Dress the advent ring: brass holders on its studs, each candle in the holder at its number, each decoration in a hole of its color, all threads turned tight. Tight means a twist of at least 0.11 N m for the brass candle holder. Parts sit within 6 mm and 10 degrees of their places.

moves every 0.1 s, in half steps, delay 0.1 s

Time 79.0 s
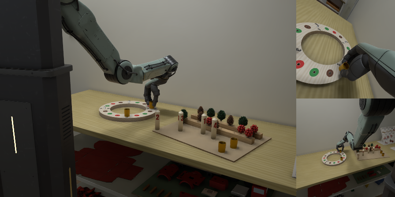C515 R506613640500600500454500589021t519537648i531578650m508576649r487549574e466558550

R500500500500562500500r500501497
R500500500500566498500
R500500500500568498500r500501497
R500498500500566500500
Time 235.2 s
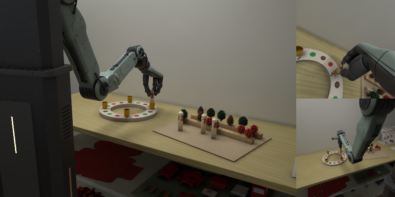C515 R506598638503600502575496566018t520536648i531572650m508573650r487552568e446569542

Rt500496500i500507500m500507500r500499506
R500496500t500499500i500503500m500503500r500499506
R500480500t500502500r500499506
R500462498t500499500i500502500m500502500r500498505
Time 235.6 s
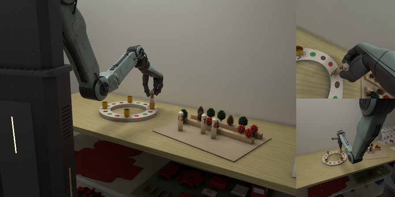C515 R506597638503600502575497566030t520532648i530580650m509580650r487551574e446569542

R503454492r500498504
R509454483
R519466461500502500500
R527480438500504500500
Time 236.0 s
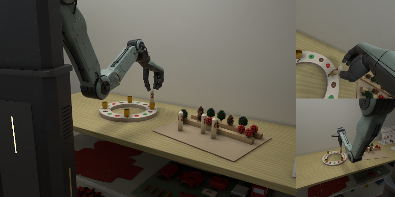C515 R507588635503600503575496566033t519531648i530582650m509582650r487548579e447568542

R534494419500504502500
R540502410500504502500
R541506406498504500500
R541506406498506500500
